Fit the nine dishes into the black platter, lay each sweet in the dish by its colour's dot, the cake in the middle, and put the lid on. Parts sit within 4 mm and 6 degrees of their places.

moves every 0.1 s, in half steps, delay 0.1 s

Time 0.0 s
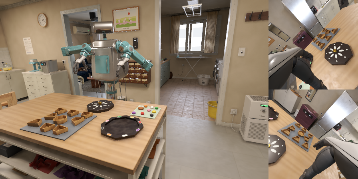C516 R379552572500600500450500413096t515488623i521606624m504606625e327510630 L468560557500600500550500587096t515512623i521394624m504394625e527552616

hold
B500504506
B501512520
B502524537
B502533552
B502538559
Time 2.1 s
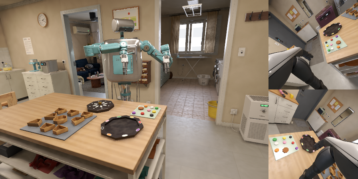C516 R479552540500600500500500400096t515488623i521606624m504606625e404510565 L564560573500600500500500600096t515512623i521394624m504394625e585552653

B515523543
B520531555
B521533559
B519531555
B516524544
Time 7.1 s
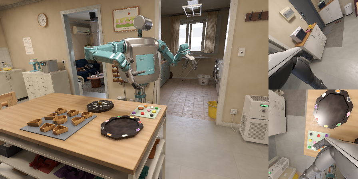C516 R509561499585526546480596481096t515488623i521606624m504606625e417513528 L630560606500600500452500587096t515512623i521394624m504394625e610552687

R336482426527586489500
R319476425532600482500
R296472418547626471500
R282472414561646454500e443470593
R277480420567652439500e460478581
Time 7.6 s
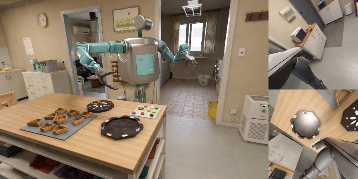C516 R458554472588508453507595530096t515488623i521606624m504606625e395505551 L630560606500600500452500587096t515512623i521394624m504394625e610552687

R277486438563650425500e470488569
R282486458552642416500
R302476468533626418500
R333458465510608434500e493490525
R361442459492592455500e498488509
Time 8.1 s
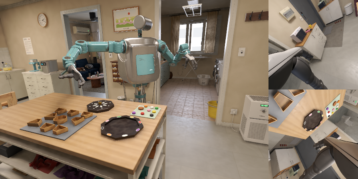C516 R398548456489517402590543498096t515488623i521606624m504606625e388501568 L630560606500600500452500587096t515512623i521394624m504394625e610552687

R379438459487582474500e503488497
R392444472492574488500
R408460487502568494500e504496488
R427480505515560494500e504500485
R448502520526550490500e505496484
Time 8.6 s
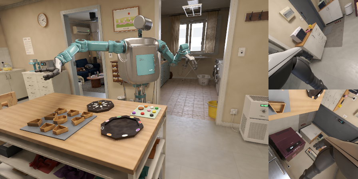C516 R366536450431521431572526435096t515488623i521606624m504606625e388498567 L630560606500600500452500587096t515512623i521394624m504394625e610552687

R469518532535542485500e506496487
R485530544540534479500
R497534552540528470500
R496534559536528462500
R491528562528532456500
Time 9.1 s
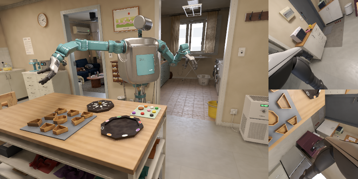C516 R359542461420548465555537425096t515488623i521606624m504606625e389497565 L630560606500600500452500587096t515512623i521394624m504394625e610552687

R481522562518538453500
R472512560507544449500e498486512
R466502558501548452500e497482516
R464492551495548455500e497482516
R468486543491546457500e496488515
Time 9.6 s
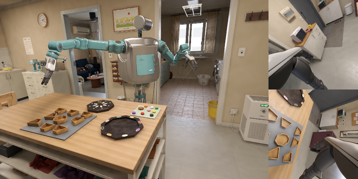C516 R353548480446584501538525411096t515488623i521606624m504606625e388494567 L630560606500600500451500587096t515512623i521394624m504394625e610552687

R470482537491544460500e499488514
R474478533490540464500e498486512
R477476528490536468500e499486514
R481476523490532471500e498490512
R481474521490528474500e500490510
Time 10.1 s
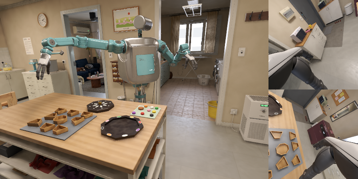C516 R348544488476597507511510401096t515488623i521606624m504606625e388491571 L630560606500600500452500587096t515512623i521394624m504394625e610552687

R483476515491524480500e499492507
R486478511491520482500e501494508
R490482510491516485500e499494507
R491484508494512488500
R495488506496508492500
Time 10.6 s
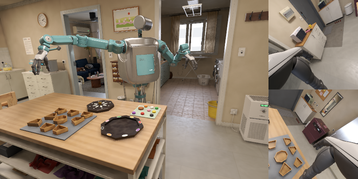C516 R345538492497600501490501400096t515488623i521606624m504606625e388489573 L630560606500600500451500587096t515512623i521394624m504394625e610552687

R497494503498504496500
R499498502498502499500
hold
hold
L500502500
R501508498e500510497 L500508500e500506500
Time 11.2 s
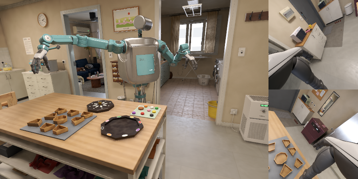C516 R344536493500600500487500401096t515488623i521606624m504606625e388489574 L630560606500600500452500587096t515512623i521394624m504394625e610552687

R501518498e500526497 L501518498e502514501
R501526498e500540497 L501526498e503524500
R500534500e500548497 L501536498502500501500e503534497
R500544500e500554497 L503548497e501542496
R501552498e500558497 L503558497503500503500e497546497
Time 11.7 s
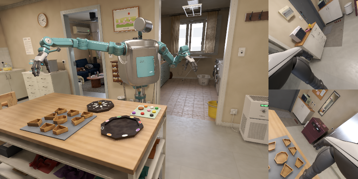C516 R344542493500600500487500401096t515488623i521606624m504606625e388496574 L630566606499600501451499587096t515512623i521394624m504394625e610557687

R501552498502500501500e500554497 L503562497e496544499
R500548500e503550497 L503558497502500501500e498544499
R499548502e503552497 L501556496503500503500e501544496
R500544500e503550497 L501550496e505542494
R500542500e504548495 L503548497503500500500e505542494
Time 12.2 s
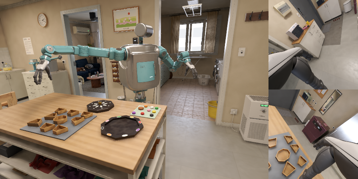C516 R344555492499600500487500401096t515488623i521606624m504606625e388511573 L631581605498600503452496587096t515512623i521394624m504394625e610569687

R500546500e504550495 L503556497504500501500e502544494
R500544500e504548495 L503554497e502542494
R500544500e504548495 L501552496503500503500e504542495
R500544500e504550495 L501554496503500503500e504542495
R500542500e505548494 L504552495503500503500e505542494
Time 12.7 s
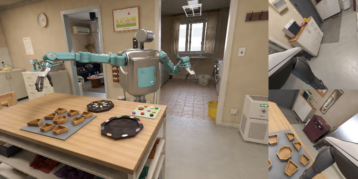C516 R344567492499600500487500401096t515488623i521606624m504606625e389523572 L631595604496600506452493587096t515512623i521394624m504394625e611580685

R500542500e505548494 L504552495504500501500e505542494
R500544500e505548494 L503554497504500501500e503542493
R500544500e505550494 L501556496503500503500e502542494
R500546500e505550494 L501558496503500503500e502544494
R500546500e505552494 L504560495506500502500e503544493
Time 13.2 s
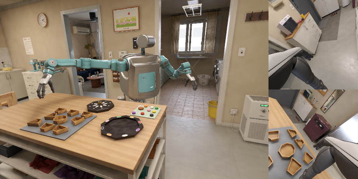C516 R344579492499600500487500401096t515488623i521606624m504606625e390536571 L632610603495599509452489587096t515512623i521394624m504394625e612591684

R500544500e505548494 L504556495e505540491
R500542500e506546492 L501552496503500503500e505540494
R500544500e506550492 L501554496505500504500e505542494
R500542500e506550492 L503554497505500504500e505540491
R499540502e506550492 L503552497506500502500e506540492
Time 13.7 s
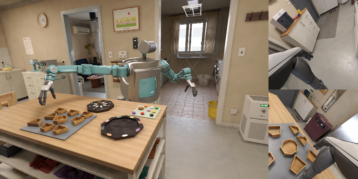C516 R344590492499600500487500401096t515488623i521606624m504606625e392550569 L632624602492599513452485586096t515512623i521394624m504394625e613602682

R499534502e508548491 L503546497e506538492
R500528500e508542491 L501536496502500501500e506534492
R502518501e505530494 L501522498502500501500e505522494
R500508503498500499500e500516500 L500510500
R499502502e498506499
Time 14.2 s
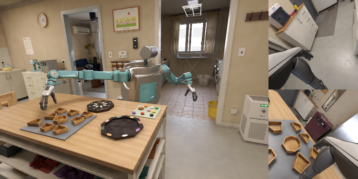C516 R344598492499600500487500401096t515488623i521606624m504606625e393561567 L633635602490598516452481586096t515512623i521394624m504394625e614611680

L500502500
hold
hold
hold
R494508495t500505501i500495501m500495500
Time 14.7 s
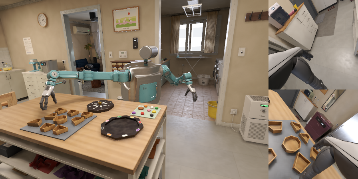C516 R344599493500600500487500401096t515488623i521606624m504606625e393562567 L633635602491598517452481586096t515512623i521394624m504394625e614611680

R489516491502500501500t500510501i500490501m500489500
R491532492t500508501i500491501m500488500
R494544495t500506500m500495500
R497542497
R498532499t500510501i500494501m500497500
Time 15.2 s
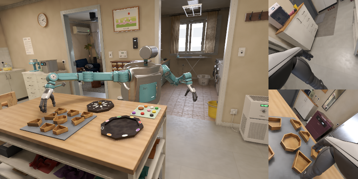C516 R342605491500600500487500401083t515497624i521596626m504595625e393564564 L633635602491598517452481586096t515512623i521394624m504394625e614611680

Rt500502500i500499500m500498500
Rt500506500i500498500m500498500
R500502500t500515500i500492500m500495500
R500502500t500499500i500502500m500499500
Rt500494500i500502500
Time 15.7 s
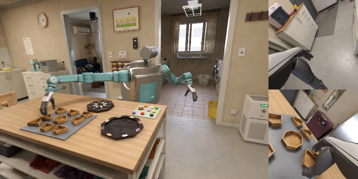C516 R342609491499600500487500401069t515507625i521591626m504592625e393566565 L633635602491598517452481586096t515512623i521394624m504394625e614611680

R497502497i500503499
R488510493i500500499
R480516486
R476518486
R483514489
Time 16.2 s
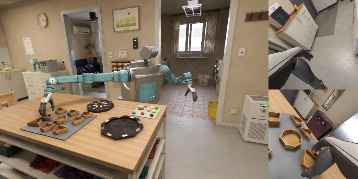C516 R340611490500600500487500401075t515502625i521592625m504592625e394567560 L633635602491598517452481586096t515512623i521394624m504394625e614611680

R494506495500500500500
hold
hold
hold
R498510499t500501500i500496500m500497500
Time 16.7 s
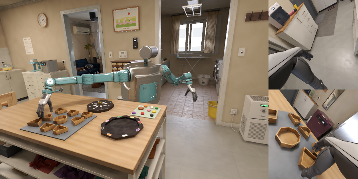C516 R338612488500600500487500401076t515502625i521592625m504592625e396567553 L633635602491598517452481586096t515512623i521394624m504394625e614611680

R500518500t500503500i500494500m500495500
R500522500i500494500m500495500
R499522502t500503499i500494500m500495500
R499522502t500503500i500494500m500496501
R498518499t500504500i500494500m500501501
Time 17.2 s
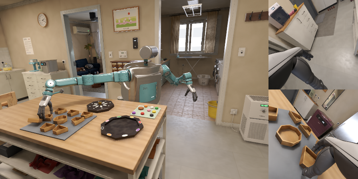C516 R338616488500600500487499401064t515505624i521584625m504583624e396569553 L633635602490598516452481586096t515512623i521394624m504394625e614611680

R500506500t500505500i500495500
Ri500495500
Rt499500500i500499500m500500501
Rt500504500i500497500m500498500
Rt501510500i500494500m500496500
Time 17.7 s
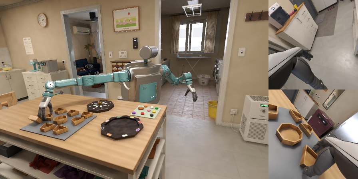C516 R337618488500600500487500401059t515508624i521580625m504583626e396570553 L633635602491598517452481586096t515512623i521394624m504394625e614611680

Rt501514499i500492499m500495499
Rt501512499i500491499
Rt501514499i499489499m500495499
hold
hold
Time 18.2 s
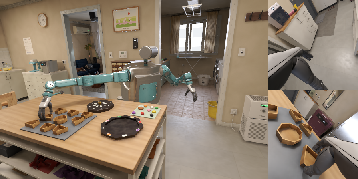C516 R338618488500600500487500401054t515510624i521579626m504580625e396570553 L633635602491598517452481586096t515512623i521394624m504394625e614611680

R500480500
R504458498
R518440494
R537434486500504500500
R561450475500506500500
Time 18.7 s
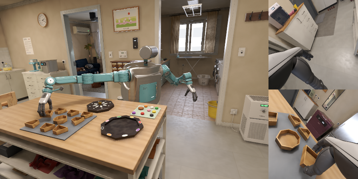C516 R340608487500600500487500401054t515510625i521579626m504580625e395566555 L633635602491598517452481586096t515512623i521394624m504394625e614611680

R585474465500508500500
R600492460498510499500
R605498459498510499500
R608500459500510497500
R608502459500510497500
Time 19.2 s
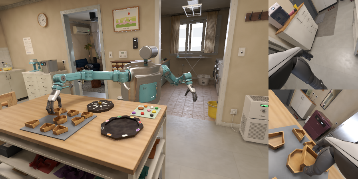C516 R360603479499600500479500402054t515510625i521579626m504580625e393561568 L633635602491598517452481586096t515512623i521394624m504394625e614611680

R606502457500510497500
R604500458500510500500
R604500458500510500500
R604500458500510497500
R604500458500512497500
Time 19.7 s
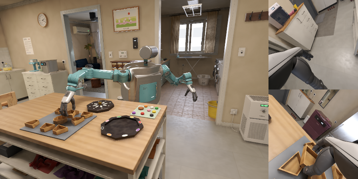C516 R391603467499600500470500405054t515510625i521579626m504580625e394556564 L633635602491598517452481586096t515512623i521394624m504394625e614611680

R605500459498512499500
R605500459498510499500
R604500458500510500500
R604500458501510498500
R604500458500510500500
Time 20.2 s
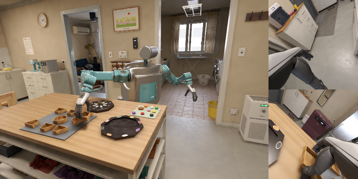C516 R419603457500600500460500408054t515510625i521579626m504580625e398558549 L633635602491598517452481586096t515512623i521394624m504394625e614611680

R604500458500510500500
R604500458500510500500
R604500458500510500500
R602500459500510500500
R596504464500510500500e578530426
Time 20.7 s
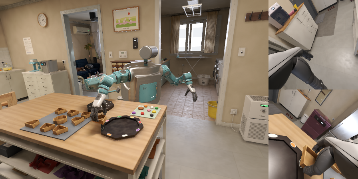C516 R446603446500600500452501412054t515510625i521579626m504580625e411571526 L633635602491598517452481586096t515512623i521394624m504394625e614611680

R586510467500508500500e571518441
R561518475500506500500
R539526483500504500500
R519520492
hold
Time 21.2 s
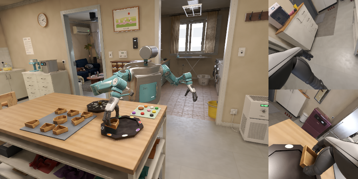C516 R463607439500600501446501416054t515510625i521579626m504580625e427576512 L633635602491598517452481586096t515512623i521394624m504394625e614611680

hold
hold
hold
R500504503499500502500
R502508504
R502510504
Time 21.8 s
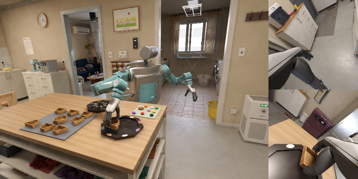C516 R463608439500600500447500415054t515510625i521579626m504580625e427577512 L633635602491598517452481586096t515512623i521394624m504394625e614611680

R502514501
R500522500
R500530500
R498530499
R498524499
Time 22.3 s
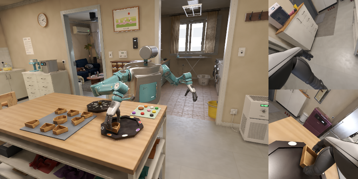C516 R464614440500600500446500416054t515510625i521579626m504580625e427579513 L633635602491598517452481586096t515512623i521394624m504394625e614611680

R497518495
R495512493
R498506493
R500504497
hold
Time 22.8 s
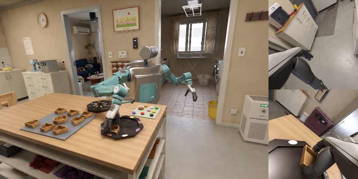C516 R463617439500600500446500416054t515510625i521579626m504580625e427580513 L633635602491598517452481586096t515512623i521394624m504394625e614611680

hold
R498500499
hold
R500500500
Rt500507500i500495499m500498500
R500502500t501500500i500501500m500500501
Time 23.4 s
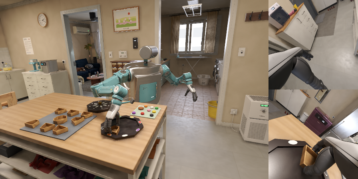C516 R463618438500600500447500415054t515510625i521579626m504580625e427580513 L633635602491598517452481586096t515512623i521394624m504394625e614611680

Rt500499500m500501500
R500502500t500499500i500502500m500502500
Rt500498500i500502500m500503499
R500500500t500498500i500503500m500503500
R500488500t500492500i500511500m500509500
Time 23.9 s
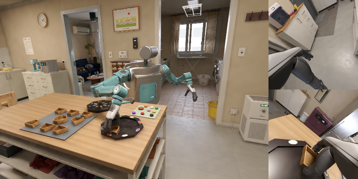C516 R463618438500600500446500416059t515508625i521581626m504582625e427580513 L633635602491598517452481586096t515512623i521394624m504394625e614611680

R500468500t500493500i500514499m500509500
R488452508t500496500i500508500
R466446524i500502500
R439456541500498500500
R420476554500496500500i500499500
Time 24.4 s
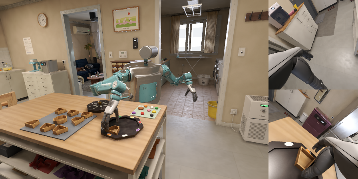C516 R461611440500600500447500415077t515501625i521594625m504592625e424577514 L633635602490598517452481586096t515512623i521394624m504394625e614611680

R410494561500496500500
R406498563500496500500
R404498564500494500500
R406500565e444438601
R406500563501496498500e457446601
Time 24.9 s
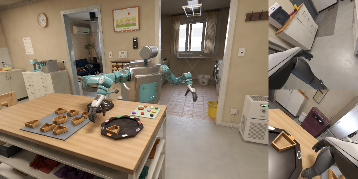C516 R436606456499600499450499413076t515501625i521593625m504592625e404565536 L633635602490598517452481586096t515512623i521394624m504394625e614611680

R406500563501496498500
R406500563500496500500
R406498563500496500500
R406498563500496500500
R406500563502496501500e496482587
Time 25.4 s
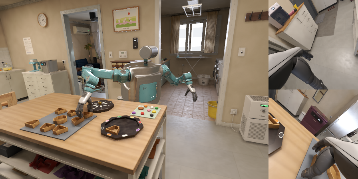C516 R412606472500600499454499411076t515501625i521593625m504592625e395552562 L633635602490598517452481586096t515512623i521394624m504394625e614611680

R406500563502496501500e500492582
R406500563500496500500
R406500563500496500500
R406498563500496500500
R406500563500496500500
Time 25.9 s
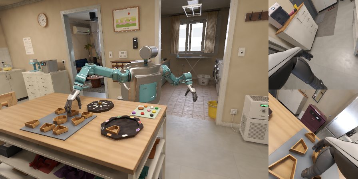C516 R387606489500600499457499410076t515501625i521593625m504592625e396549584 L633635602490598517452481586096t515512623i521394624m504394625e614612680

R406500563502494501500
R406500563502494501500e501532537
R407500564
R411502562500496500500
R418504554502496501500
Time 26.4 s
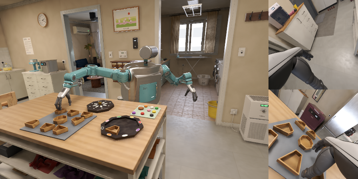C516 R362606505500600499461499408076t515501625i521593625m504592625e396555595 L633635602491598517452481586096t515512623i521394624m504394625e614611680

R434510544502496501500
R455518530
R473516517
R489508507
hold
